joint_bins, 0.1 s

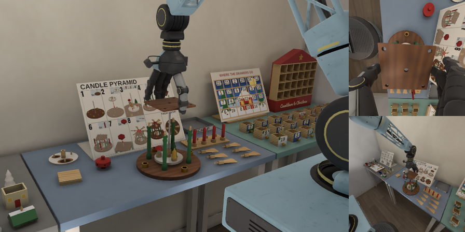R joints -5 25 -6 104 4 50 -3, 702 2 242, 2 1 -100, 100 0 2, 124, tips 0 -77 176, 30 98 175, 0 71 179, -30 94 177. Torso joints 453. Camera -199 604 534, 78 -54 -30, -56 -83 3

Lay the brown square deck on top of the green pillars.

129 129 128 129 128 126 127 183 128 128 128 128 128 128 128 128 128 128 128 128 128
